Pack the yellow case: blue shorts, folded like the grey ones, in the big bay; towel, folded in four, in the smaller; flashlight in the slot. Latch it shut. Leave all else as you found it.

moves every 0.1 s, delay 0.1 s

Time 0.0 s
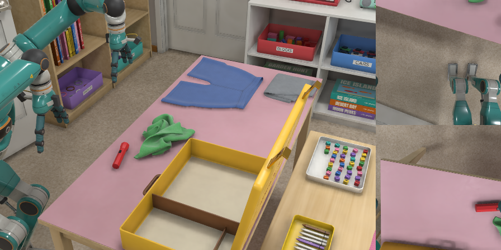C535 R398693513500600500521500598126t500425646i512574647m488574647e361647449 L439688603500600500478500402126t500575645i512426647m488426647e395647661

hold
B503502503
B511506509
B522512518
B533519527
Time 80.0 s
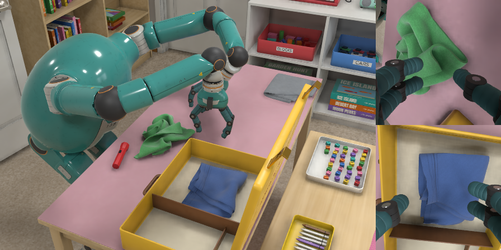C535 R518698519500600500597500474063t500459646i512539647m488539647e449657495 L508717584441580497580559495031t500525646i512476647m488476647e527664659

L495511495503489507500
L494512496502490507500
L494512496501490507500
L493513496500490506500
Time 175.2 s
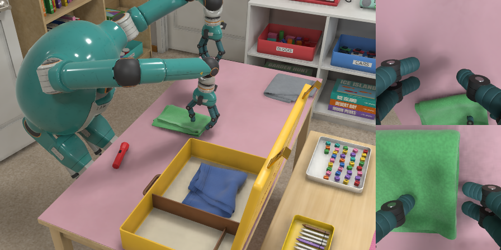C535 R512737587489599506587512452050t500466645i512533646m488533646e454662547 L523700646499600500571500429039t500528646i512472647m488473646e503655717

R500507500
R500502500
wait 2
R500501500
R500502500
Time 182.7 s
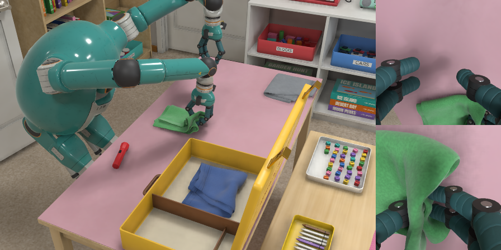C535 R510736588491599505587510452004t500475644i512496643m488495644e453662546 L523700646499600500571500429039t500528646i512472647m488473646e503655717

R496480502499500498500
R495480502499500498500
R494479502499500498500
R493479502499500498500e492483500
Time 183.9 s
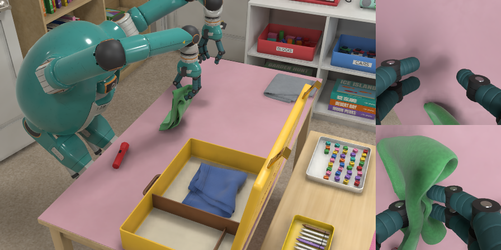C535 R500710592499600501588502452003t500475644i512496643m488496644e443645543 L523700646499600500571500429039t500528646i512472647m488473646e503655717

R485481504
R485482503500500500500e492496494
R485483502e494502491
R485484500500499500500e495504490
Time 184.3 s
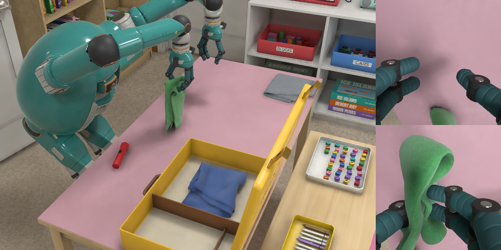C535 R493701593500600500588500452003t500475644i512496643m488496644e439641541 L523700646499600500571500429039t500528646i512472647m488473646e503655717

R485485497e492499491
R484486496e489495492
R484485495e488494492
R484486494
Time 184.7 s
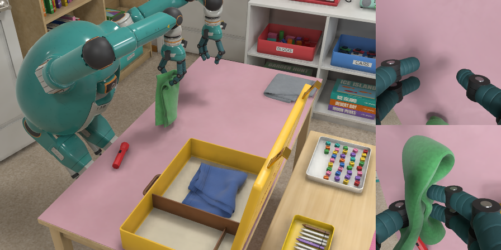C535 R487695592500600500588500452003t500475644i512496643m488496644e435641537 L523700646499600500571500429039t500528646i512472647m488473646e503655717

R485488493
R485489493
R486490493500499500500
R486490492
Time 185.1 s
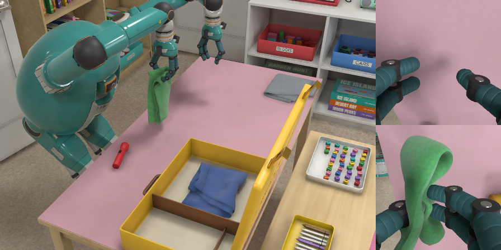C535 R479689589500600500588500452003t500475644i512496643m488496644e429638533 L523700646499600500571500429039t500528646i512472647m488473646e503655717

R487491493
R489493494
R493496496e496503495
hold
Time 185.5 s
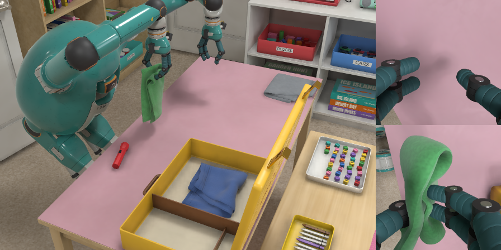C535 R475686586500600500588500453003t500475644i512496643m488496644e425638530 L523700646499600500571500429039t500528646i512472647m488473646e503655717

hold
hold
hold
hold
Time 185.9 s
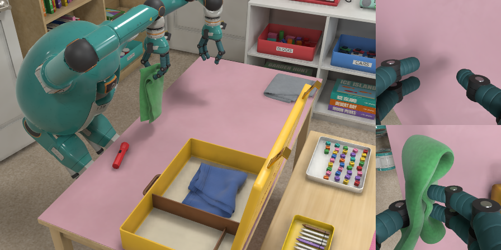C535 R474685586500600500588500453003t500475644i512496643m488496644e425639530 L523700646499600500571500429039t500528646i512472647m488473646e503655717

hold
hold
B501497500
B502493500
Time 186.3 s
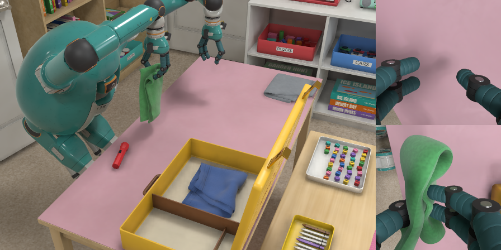C535 R474685586500600500588500453003t500475644i512496643m488496644e425639530 L523700646499600500571500429039t500528646i512472647m488473646e503655717

B504488500
B506484500
B508480500
B509477500
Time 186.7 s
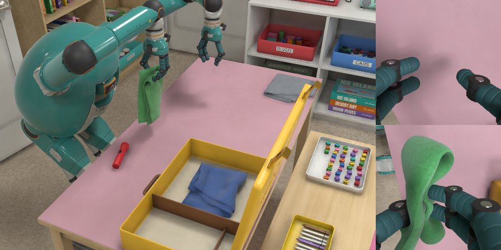C535 R474685580500600500588500453003t500475644i512496643m488496644e424639523 L523700640499600500571500429039t500528646i512472647m488473646e503655710

B510474500
B511470500
B512468500
B513466500
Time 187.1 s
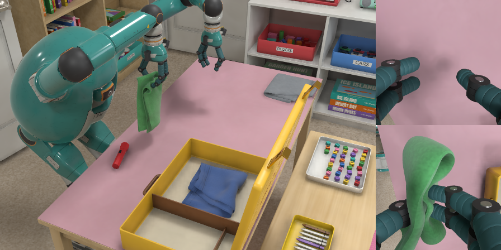C535 R473685568500600500588500453003t500475644i512496643m488496644e424639509 L522700628499600500571500429039t500528646i512472647m488473646e502655696

B514464500
B515462500
B515462500
B515462500
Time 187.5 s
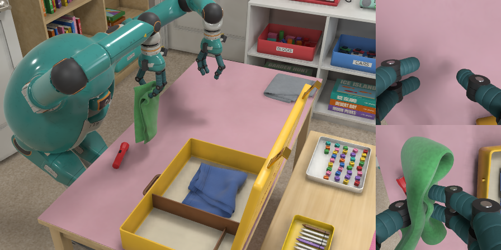C535 R472685551500600500588500453003t500475644i512496643m488496644e423639492 L521700611499600500571500429039t500528646i512472647m488473646e501655679

B514462500
B514463500
B514464500
B513465500
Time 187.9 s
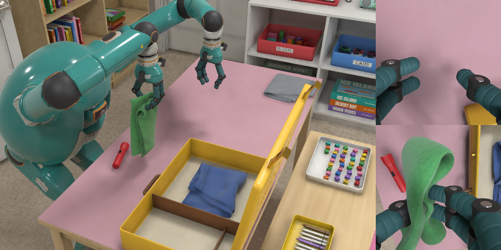C535 R471685535500600500588500453003t500475644i512496643m488496644e422639479 L520700596499600500571500429039t500528646i512472647m488473646e500655666

B512468500
B511471500
B510474500
B509477500
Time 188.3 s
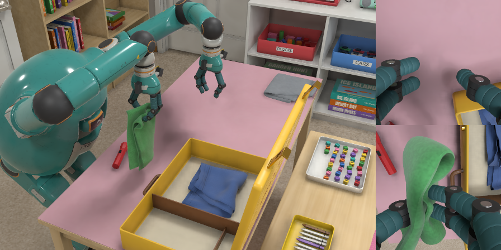C535 R470685519500600500588500453003t500475644i512496643m488496644e420639461 L519700579499600500571500429039t500528646i512472647m488473646e498655648

L500500500 B507481500
B506485499
B504489500
B503493500
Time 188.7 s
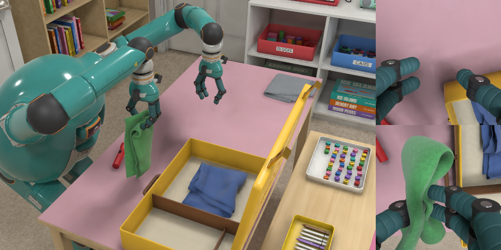C535 R469685511500600500588500453003t500475644i512496643m488496644e420639455 L518700571499600500571500429039t500528646i512472647m488473646e498655642

hold
hold
hold
hold
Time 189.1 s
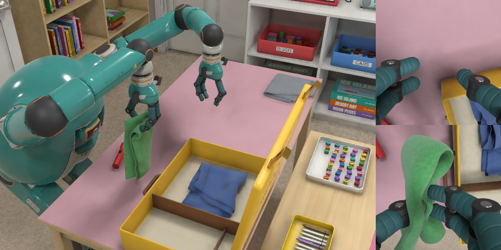C535 R469685509500600500588500453003t500475644i512496643m488496644e420639453 L518700570499600500571500429039t500528646i512472647m488473646e498655640

hold
hold
hold
hold
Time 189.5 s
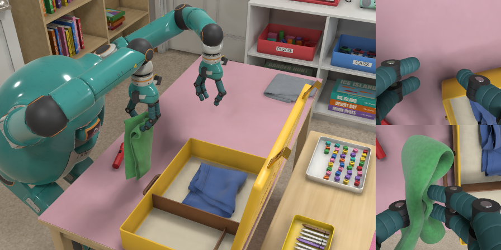C535 R469685509500600500588500453003t500475644i512496643m488496644e420639453 L518700570499600500571500429039t500528646i512472647m488473646e498655640

hold
hold
hold
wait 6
R496500495
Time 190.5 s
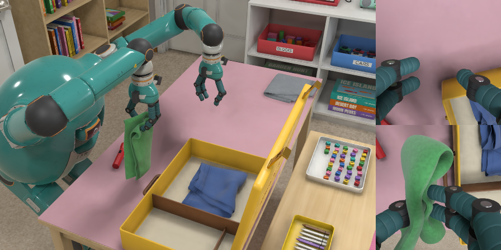C535 R469685509500600500588500453003t500476644i512496643m488496644e420639453 L518700570499600500571500429039t500528646i512472647m488473646e498655640

R493500491
R491500488
R491500487
R492500486
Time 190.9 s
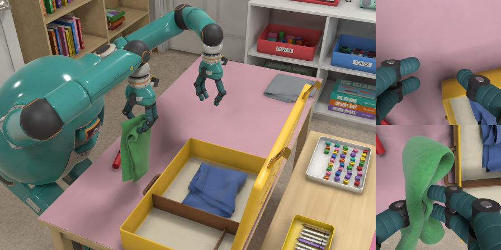C535 R467685506500600500588500453003t500476644i512496643m488496644e417639451 L518700570499600500571500429039t500528646i512472647m488473646e498655640

R492500486
R492500486
R493500485
R493501484
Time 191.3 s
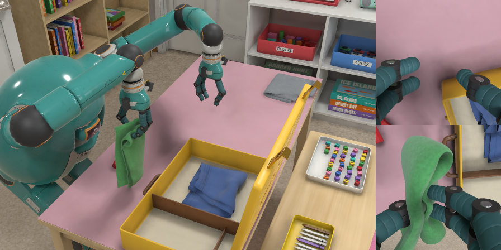C535 R463685500500600500588500453003t500476644i512496643m488496644e412641446 L518700570499600500571500429039t500528646i512472647m488473646e498655640

R493501484
R494500483
R495500483
R495501483e486503493
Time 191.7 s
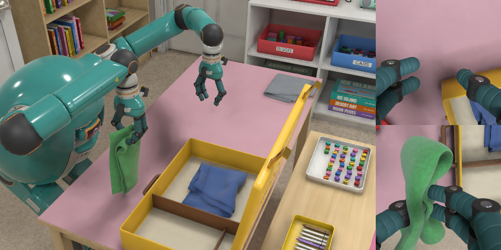C535 R461686493500600500588500453003t500476644i512496643m488496644e407643442 L518700570499600500571500429039t500528646i512472647m488473646e498655640

R494501482500499501500
R495501482
R496501482
R496501481
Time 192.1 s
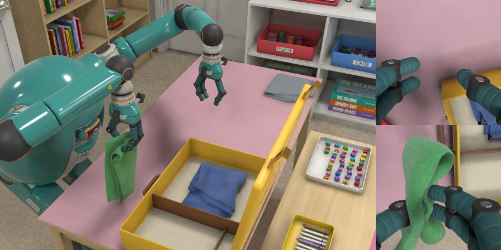C535 R458686485500600500589500454003t500475644i512496643m488496644e402645439 L518700570499600500571500429039t500528646i512472647m488473646e498655640

R497501480500500501500
R500503479501500502500
R503505478
R506506478501500502500
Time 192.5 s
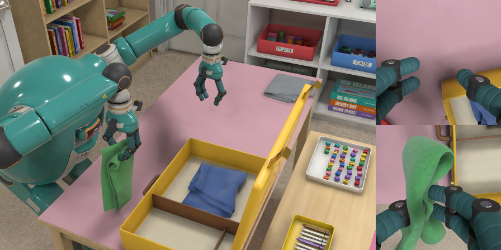C535 R458687477498600501589502454003t500475644i512496643m488496644e397648437 L518700570499600500571500429039t500528646i512472647m488473646e498655640

R508506479501500502500
R510506481501500502500
R512506484501500502500t500531485
R516506488501500503500e511499503
